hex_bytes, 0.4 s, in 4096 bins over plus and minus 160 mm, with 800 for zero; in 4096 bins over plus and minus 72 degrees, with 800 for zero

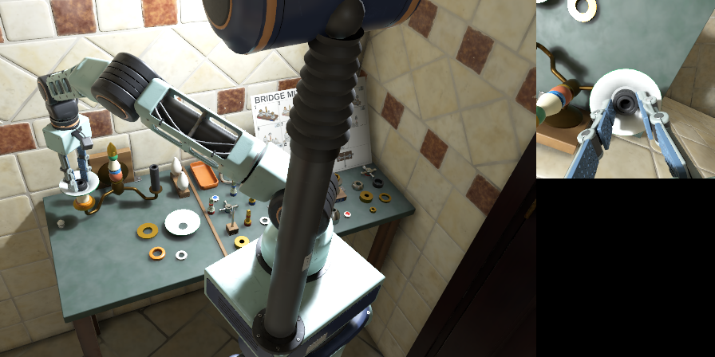R -423 890 939, -1 100 0, -43 0 -90, 34. Base. Camera 1049, 6 67 74, 100 -9 0

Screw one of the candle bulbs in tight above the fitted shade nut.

7FE7FF7FB800800800AA3800800800
